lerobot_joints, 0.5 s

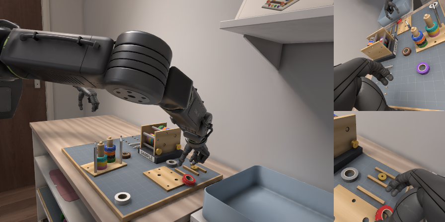R joints 90 65 -117 88 104 -28 21, 550 -319 94, -14 38 -91, 99 3 -14, 52, tips 13 7 105, 20 71 106, 5 72 105, -8 34 55, -18 32 50. L joints 81 75 -88 122 93 -49 -15, 440 216 190, 0 0 -100, -53 85 0, 53, tips 12 -6 104, 20 -72 105, 6 -72 105, -8 -34 56, -18 -33 50. Torso joints 728. Base. Camera 19 -768 401, 67 71 -20, 73 -68 6
{"right_j1.pos": 90.1, "right_j2.pos": 64.7, "right_j3.pos": -116.9, "right_j4.pos": 88.2, "right_j5.pos": 103.6, "right_j6.pos": -28.4, "right_j7.pos": 21.4, "right_grip.pos": 65, "right_thumb_x.pos": 12.6, "right_thumb_y.pos": 6.7, "right_thumb_z.pos": 105.0, "right_index_x.pos": 19.7, "right_index_y.pos": 71.4, "right_index_z.pos": 105.7, "right_middle_x.pos": 4.9, "right_middle_y.pos": 71.9, "right_middle_z.pos": 105.5, "right_ring_x.pos": -8.0, "right_ring_y.pos": 34.2, "right_ring_z.pos": 55.4, "right_little_x.pos": -18.1, "right_little_y.pos": 32.5, "right_little_z.pos": 50.1, "left_j1.pos": 80.8, "left_j2.pos": 74.7, "left_j3.pos": -87.7, "left_j4.pos": 121.7, "left_j5.pos": 93.1, "left_j6.pos": -49.3, "left_j7.pos": -14.7, "left_grip.pos": 65, "left_thumb_x.pos": 12.5, "left_thumb_y.pos": -6.4, "left_thumb_z.pos": 104.3, "left_index_x.pos": 20.3, "left_index_y.pos": -71.9, "left_index_z.pos": 105.1, "left_middle_x.pos": 5.7, "left_middle_y.pos": -71.7, "left_middle_z.pos": 105.2, "left_ring_x.pos": -8.2, "left_ring_y.pos": -34.0, "left_ring_z.pos": 55.6, "left_little_x.pos": -17.7, "left_little_y.pos": -32.6, "left_little_z.pos": 49.8, "t1.pos": 728.1, "forward.pos": 0.0, "left.pos": 0.0, "turn_left.pos": 0.0}

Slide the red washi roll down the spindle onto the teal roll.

{"right_j1.pos": 84.6, "right_j2.pos": 63.7, "right_j3.pos": -114.3, "right_j4.pos": 82.7, "right_j5.pos": 110.5, "right_j6.pos": -27.5, "right_j7.pos": 16.9, "right_grip.pos": 65, "right_thumb_x.pos": 12.6, "right_thumb_y.pos": 6.6, "right_thumb_z.pos": 105.0, "right_index_x.pos": 19.7, "right_index_y.pos": 71.6, "right_index_z.pos": 105.7, "right_middle_x.pos": 4.9, "right_middle_y.pos": 72.1, "right_middle_z.pos": 105.5, "right_ring_x.pos": -8.0, "right_ring_y.pos": 34.2, "right_ring_z.pos": 55.6, "right_little_x.pos": -17.9, "right_little_y.pos": 32.5, "right_little_z.pos": 50.2, "left_j1.pos": 80.8, "left_j2.pos": 74.7, "left_j3.pos": -87.7, "left_j4.pos": 121.7, "left_j5.pos": 93.1, "left_j6.pos": -49.3, "left_j7.pos": -14.7, "left_grip.pos": 65, "left_thumb_x.pos": 12.5, "left_thumb_y.pos": -6.2, "left_thumb_z.pos": 104.3, "left_index_x.pos": 20.2, "left_index_y.pos": -71.5, "left_index_z.pos": 105.1, "left_middle_x.pos": 5.7, "left_middle_y.pos": -71.8, "left_middle_z.pos": 105.2, "left_ring_x.pos": -8.2, "left_ring_y.pos": -34.0, "left_ring_z.pos": 55.7, "left_little_x.pos": -18.0, "left_little_y.pos": -33.0, "left_little_z.pos": 49.4, "t1.pos": 728.1, "forward.pos": 0.0, "left.pos": 0.0, "turn_left.pos": 0.0}
